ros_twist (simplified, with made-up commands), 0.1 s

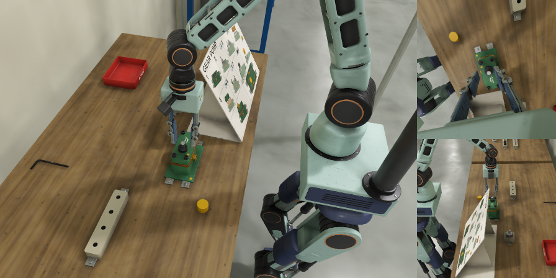R 436 69 138, 0 1 -100, 100 -1 0, 43. Base. Camera 254 703 822, 12 -68 -72, -98 -21 3

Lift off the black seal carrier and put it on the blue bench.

twist: {linear: {x: 0.002, y: -0.003, z: 0.000}, angular: {x: 0.00, y: 0.00, z: 0.00}}
gripper: {position: 0.043}
cmd_vel: {linear: {x: 0.000, y: 0.000}, angular: {z: 0.00}}
